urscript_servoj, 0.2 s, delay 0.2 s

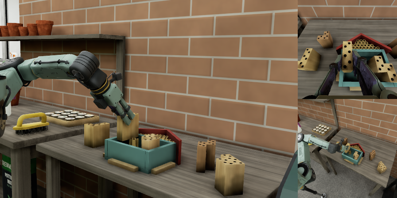R joints -60 103 67 141 -71 -93 92, 668 -52 144, 70 7 -71, 10 -99 0, 26. Torso joints 617. Base. Camera -19 -880 360, 69 71 -14, 72 -69 3
servoj([-1.0402, 1.7983, 1.1739, 2.4539, -1.2383, -1.6237, 1.6129])
rq_move(199)
set_torso([0.617])
set_base([0.000, 0.000, 0.0000])

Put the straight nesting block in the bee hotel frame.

servoj([-1.0429, 1.7817, 1.2137, 2.4722, -1.1987, -1.6140, 1.5990])
rq_move(217)
set_base([0.000, 0.000, 0.0001])
